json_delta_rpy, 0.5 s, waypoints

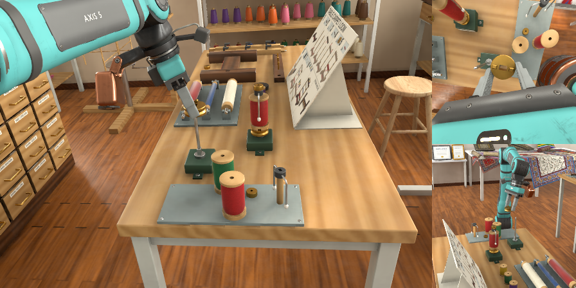R 791 3 200, 17 -25 -95, -83 -56 0, 47. Camera 163 -327 512, 79 35 -50, 36 -93 -8

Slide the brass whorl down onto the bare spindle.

{"arm": {"position": {"x": 63.6, "y": 35.0, "z": -1.2}, "rotation": {"roll": 0.1, "pitch": -0.3, "yaw": 3.1}, "grip": 0.34}}
